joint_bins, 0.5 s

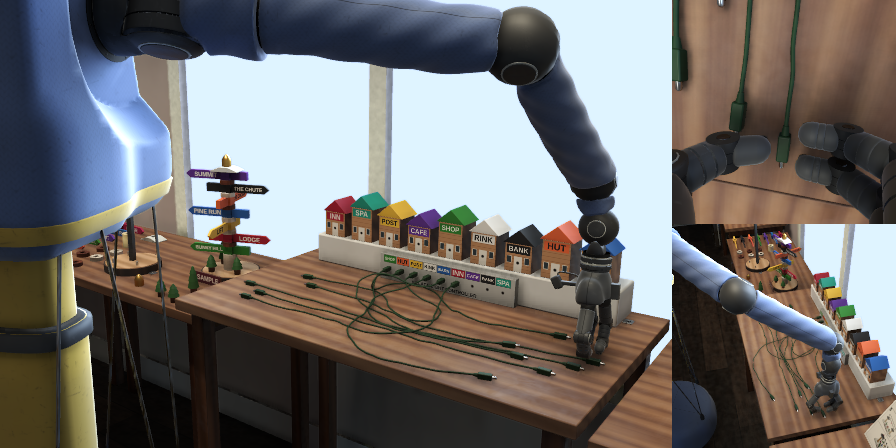R joints 70 82 -112 68 -55 10 96, 439 -957 21, -9 0 -100, 95 -28 -9, 21, tips 0 -22 159, 15 21 160, -15 21 160. Torso joints 887. Base. Camera -1039 -843 649, 93 27 -25, 28 -96 0

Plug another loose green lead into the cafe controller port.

122 124 127 124 134 131 131 34 128 128 128 128 128 128 128 128 128 128 128 128 128
